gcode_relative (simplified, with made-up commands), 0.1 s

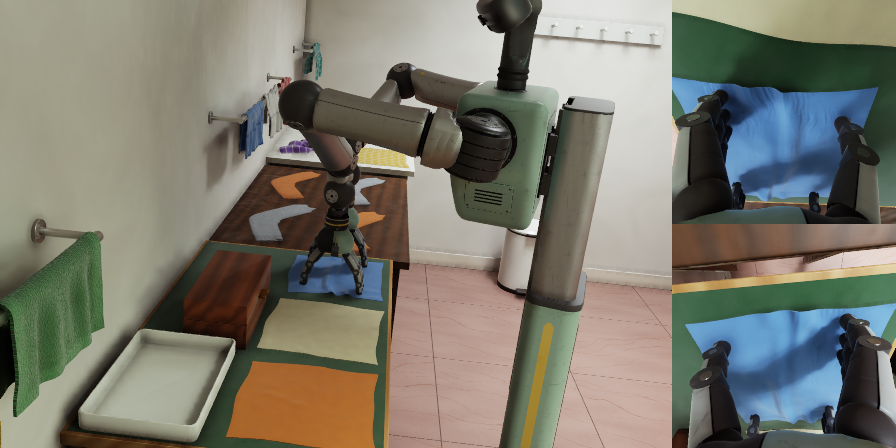R 460 -146 22, 0 1 -100, -96 -27 0, 126, tips 0 -74 145, 23 70 148, 0 73 147, -23 73 146. L 413 24 22, 0 0 -100, 96 28 0, 124, tips 0 71 146, 23 -70 148, 0 -71 147, -23 -72 147. Base. Camera -126 1535 733, 32 -89 -33, -93 -36 8

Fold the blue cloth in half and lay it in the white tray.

T1 G91 G1 X0.1 Y-0.1 Z2.5
T1 M100 (index) 0.0 2.3 -0.9
T2 G91 G1 X0.2 Y0.1 Z2.8 A0.0 B0.0 C0.0 S126.1
T2 M100 (index) 0.0 -1.1 -0.5
